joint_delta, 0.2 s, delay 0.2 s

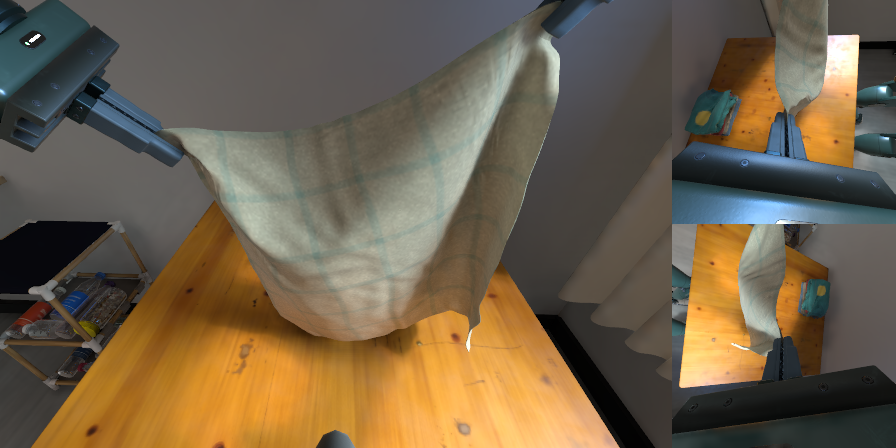R joints 144 53 -89 101 -53 88 -53, 374 -166 1229, 40 44 -80, 80 26 54, 2. L joints 117 66 -78 115 -54 76 -40, 386 166 1119, 25 -62 -74, -94 2 -34, 2. Torso joints 279. Base. Head 0 36. Camera 117 0 1223, 81 0 -59, 0 -100 0

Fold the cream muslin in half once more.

R539498448549453496642501 L591431500463424616576501 B500500500 E500500
